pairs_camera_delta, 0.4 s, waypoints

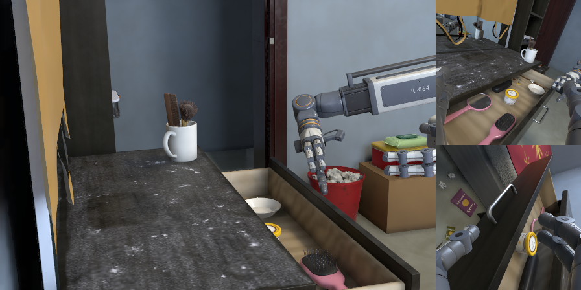R 246 78 1400, 4 71 -70, -30 -66 -69, 69, tips 0 -44 146, 12 43 147, -12 42 147. L 312 1 937, -77 -7 63, 61 -38 70, 126, tips 0 75 145, 12 -74 147, -12 -74 147. Camera 552, -3 -97 -25

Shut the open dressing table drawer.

R: position x=+49 y=+87 z=-27 rotation rx=+13.3 ry=-19.1 rz=+10.7 grip=+1 thumb thumb_x=+0 thumb_y=+0 thumb_z=+0 index index_x=+0 index_y=+0 index_z=+0 middle middle_x=+0 middle_y=+0 middle_z=+0 | L: position x=+0 y=+0 z=+0
